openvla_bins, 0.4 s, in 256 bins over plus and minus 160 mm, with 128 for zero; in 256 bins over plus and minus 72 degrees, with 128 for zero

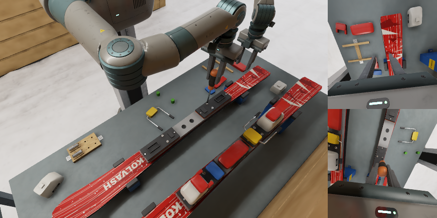R 199 -124 734, 4 58 81, -72 -54 42, 29. L 413 -234 953, 4 58 81, 62 62 -47, 50. Base. Camera 801, -4 -58 -81

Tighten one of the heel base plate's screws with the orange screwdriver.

127 128 128 124 78 57 0 128 128 128 128 128 128 99 128 128 128
